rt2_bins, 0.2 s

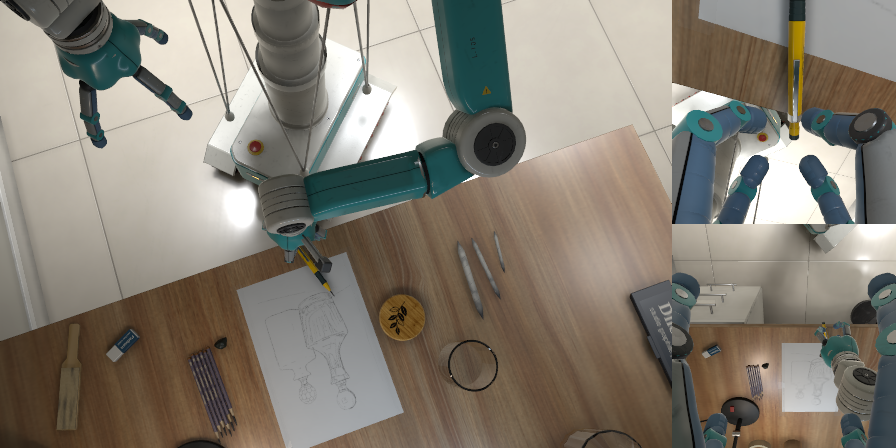R 415 52 408, 0 0 -100, 0 100 0, 126, tips 0 -73 123, 72 0 123, 0 72 123, -72 0 123. L 435 251 48, 0 -1 -100, 96 30 0, 35, tips 0 24 123, 24 0 123, 0 -24 123, -24 0 123. Camera 582 402 1027, -19 -9 -98, -43 90 0

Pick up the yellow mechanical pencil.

0 128 128 128 128 128 128 0 128 128 128 128 128 128 128 128 128 128 128 128 128 128 126 128 128 128 184 128 128 128 128 128 128 128 128 128 128 128 128
